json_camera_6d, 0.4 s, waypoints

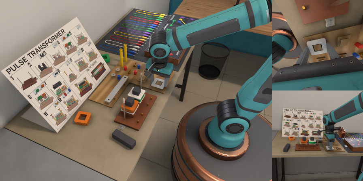R 107 -39 1039, 6 62 78, -91 -29 30, 57. Camera 726, 0 -71 -70
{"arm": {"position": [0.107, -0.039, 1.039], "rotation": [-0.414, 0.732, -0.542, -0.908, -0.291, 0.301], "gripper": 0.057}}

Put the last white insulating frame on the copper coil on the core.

{"arm": {"position": [0.100, -0.059, 0.988], "rotation": [-0.414, 0.731, -0.542, -0.908, -0.292, 0.300], "gripper": 0.047}}
